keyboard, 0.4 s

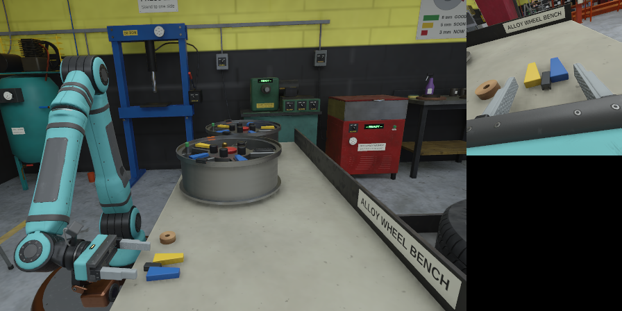R -234 404 545, 99 11 -1, -1 0 -100, 89. Base. Camera 435, -1 28 96, 100 3 0

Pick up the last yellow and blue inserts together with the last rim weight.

> d11 f7
